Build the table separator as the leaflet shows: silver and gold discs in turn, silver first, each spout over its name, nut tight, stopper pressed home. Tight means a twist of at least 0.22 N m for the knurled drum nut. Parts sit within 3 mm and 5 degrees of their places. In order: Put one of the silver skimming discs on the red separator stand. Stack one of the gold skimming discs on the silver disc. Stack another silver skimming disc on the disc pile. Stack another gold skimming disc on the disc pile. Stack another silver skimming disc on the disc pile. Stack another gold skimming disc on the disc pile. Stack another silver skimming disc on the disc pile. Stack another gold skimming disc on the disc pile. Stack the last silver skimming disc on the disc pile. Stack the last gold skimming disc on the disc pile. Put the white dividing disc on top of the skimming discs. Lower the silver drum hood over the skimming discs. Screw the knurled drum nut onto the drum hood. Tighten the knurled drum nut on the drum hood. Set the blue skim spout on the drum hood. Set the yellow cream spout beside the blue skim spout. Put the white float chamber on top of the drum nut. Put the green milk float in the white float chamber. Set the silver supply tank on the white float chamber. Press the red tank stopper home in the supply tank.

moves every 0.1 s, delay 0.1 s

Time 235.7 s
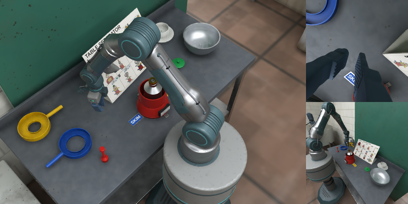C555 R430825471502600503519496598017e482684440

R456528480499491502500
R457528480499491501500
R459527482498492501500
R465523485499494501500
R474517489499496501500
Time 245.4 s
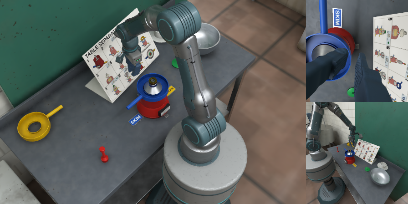C555 R466797501501600501440500580018e512671444

R451507472499464501500
R451510473500464501500
R452512473500464501500
R452514473499464501500
R453516473499464501500
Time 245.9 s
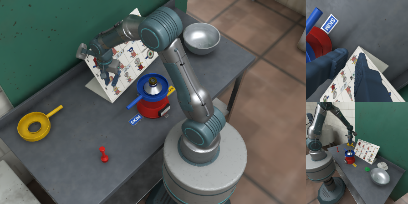C555 R440802487501600501403500525018e498676442

R453519474500465501500
R454520474500466501500
R454521474499466501500
R455522475499466501500
R455523475500466501500
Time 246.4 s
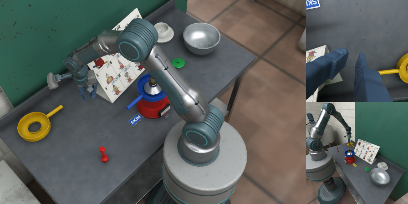C555 R415813473500600500408500461018e481685440

R455522475500466501500
R455522475500465501500
R455523475499465501500
R455523476499466501500
R456522476500466501500
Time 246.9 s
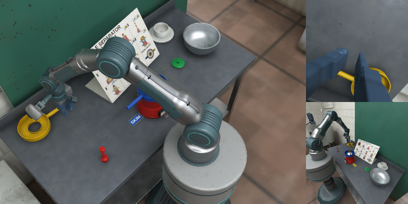C555 R390825460501600500450500413018e463701436

R456522476500465501500
R456522475500465501500
R456522476499465501500
R458521477499466501500
R466518482500472501500
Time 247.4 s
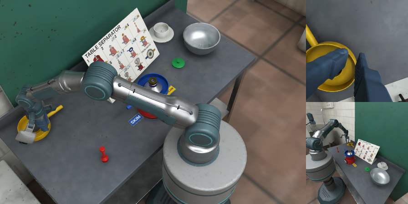C555 R365837447501600499514499401018e447723430

R475513486500479501500
R487506493500489501500
hold
R502498501500500501500
hold
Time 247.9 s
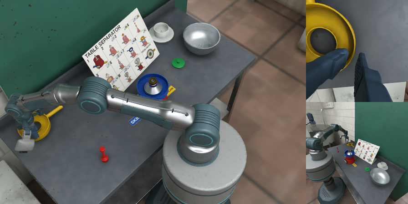C555 R356842442501600500539499408018e441739426

R501501500
R500509501500500501500
R501518503
R501521504500500501500
R500519503
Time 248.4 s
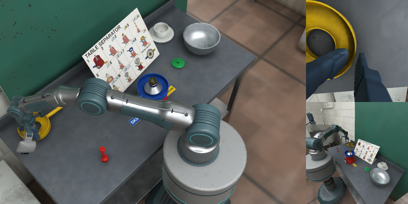C555 R356848443500600500539500408018e441742427

R501514502
R501509502
R501503501
hold
R502498500
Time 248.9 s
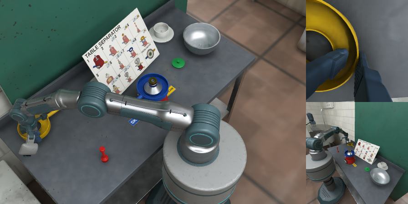C555 R355854444500600500539500408018e440748427

R502498500500500501482
hold
hold
hold
hold
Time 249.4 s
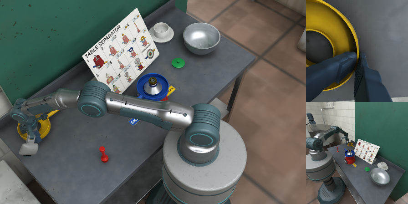C555 R355854444499600500539500408003e440747427

hold
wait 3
R502498501
R503498502
hold
hold
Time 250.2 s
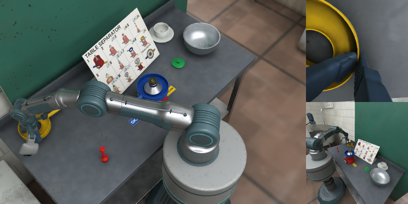C555 R356854444499600499539500408002e440747428

hold
R503487499
R506476499
R520470503
R536470508
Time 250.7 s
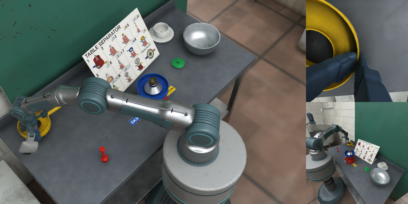C555 R357848444499600500539500408002e441742427

R546469511500500499500
R549470511
R550472511
R550472512
R550472512501500499500
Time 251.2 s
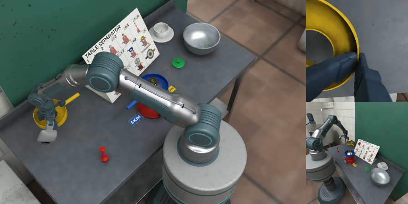C555 R382833449498600500539500408002e453712430

R550472512
R550473511
R550474512500500498500
R550475512
R551475512
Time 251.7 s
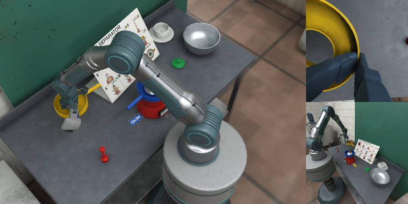C555 R408819455499600500539500408002e471691432

R552476512
R552477512
R552478512
R552479512
R552481513
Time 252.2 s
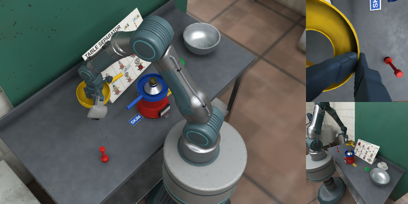C555 R435808461499600500539500408002e492676432

R553482513
R554484513
R554485512
R554486513
R554487513
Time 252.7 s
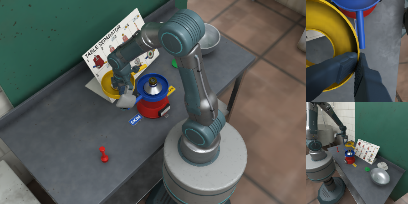C555 R464800468499600499539500408002e513667428

R555488513
R555490513
R554496513
R550504512
R535516509
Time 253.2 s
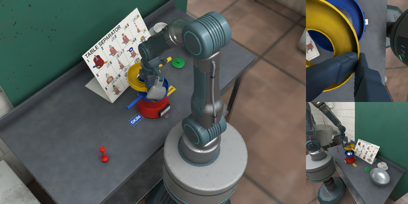C555 R492796474499600499539500408002e529663422

R519526506
R508530503
R503527501501500499500
R501515499
hold
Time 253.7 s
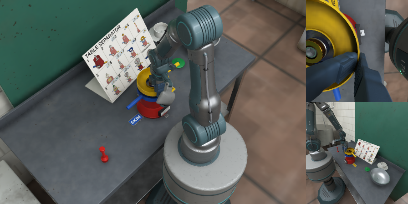C555 R500810476501600499539499408002e526665432

hold
R501499499
hold
R502502500500497500500
R503505501500495500500
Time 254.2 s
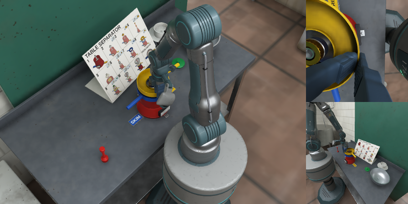C555 R500810476500600500540500408002e525665433

R503507500
R502506499501499499500
R501503499
R500501499500500500510
R500500499500500501505
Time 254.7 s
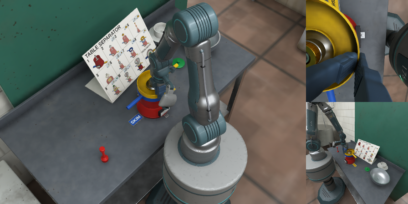C555 R501814477501600500543499410002e523666436

hold
hold
hold
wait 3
R500499498
hold
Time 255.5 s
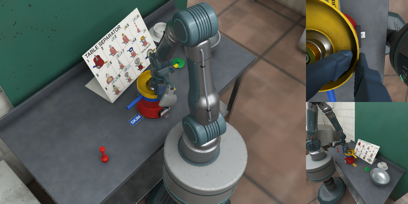C555 R501814477500600500543500410011e523666437

R500499498
hold
hold
R501491497
R502483496
R502475496
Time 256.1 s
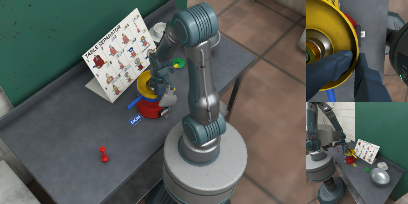C555 R501813476501600500543500410011e524666435

R501471497
R501473498
R501479499
R500488499
hold
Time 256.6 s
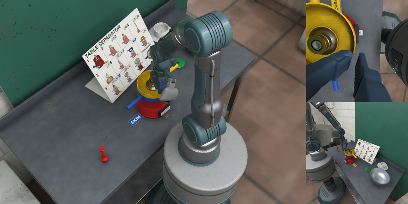C555 R501800475500600500543500410011e531663423

hold
hold
B500499500
R501499499 B498493500
B494481500
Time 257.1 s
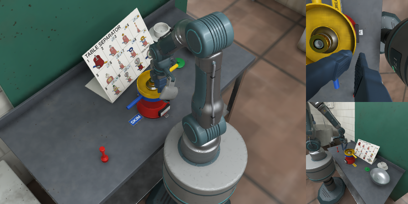C555 R501799475501600500543500410011e532662422

B489466499
B485454499
B483447499
B482443499
B482443498
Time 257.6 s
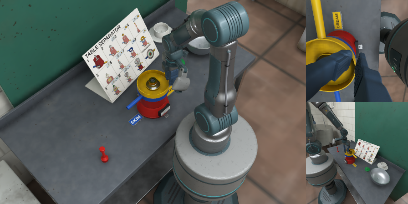C555 R516799489501600500543500410011e546662435

B483446499
B486454499
B489464499
B493477499
hold
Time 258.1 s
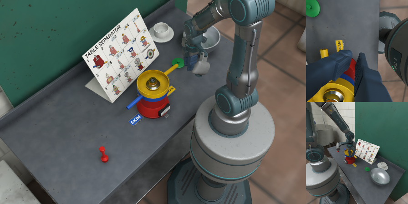C555 R537799508500600500543500410011e566662454

hold
R499500500500500500507 B500500500
R498503511
R497507523
R492510534
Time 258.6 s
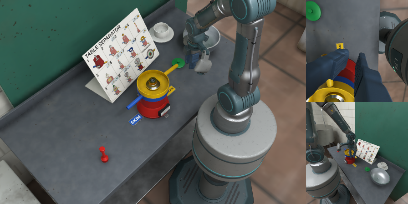C555 R538800511500600500543499410018e567663459

R489513541501501500500
R488515546
R487515547
R487514547
R487514547
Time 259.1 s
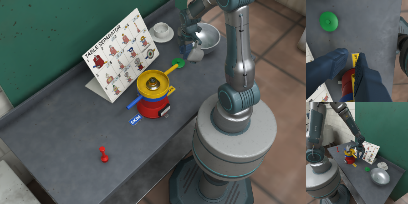C555 R532807534500600499542499409018e558670480

R487513547501501500500
R487513547
R487514547
R487514547
R487514547
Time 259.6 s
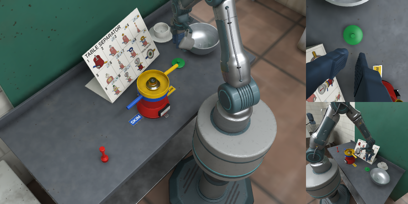C555 R525816560501600499541499409018e550682500

R487514547501501501500
R487516547
R487517546
R487517546502500500500
R488518545502501500500
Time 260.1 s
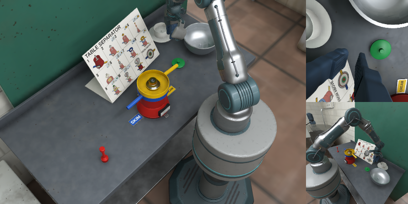C555 R518825586500600498540498408018e545701518

R488519544
R488519542
R490515535
R493511525
R496505513
